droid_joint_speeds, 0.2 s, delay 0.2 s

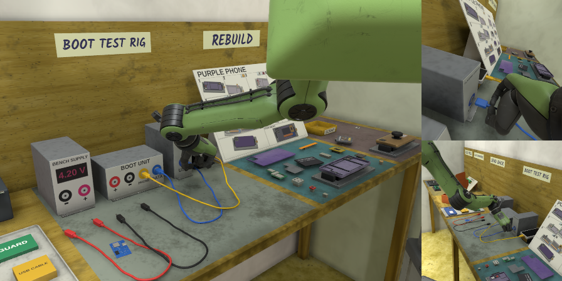R joints -7 42 81 -87 139, 329 -584 39, 26 -26 -93, -66 -75 3, 0, tips 18 36 106, 20 51 108, 7 44 66, -10 42 59. Torso joints 810. Base. Camera 123 302 426, 17 -93 -32, -98 -18 0

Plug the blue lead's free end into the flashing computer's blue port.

[0.06, -0.01, -0.07, 0.03, -0.04, 1.00, 0.000, 0.000, 0.000, 0.000, 0.000, 0.000, 0.000, 0.000, 0.000, 0.000, 0.000, 0.000, 0.000, 0.000, 0.000, 0.00]
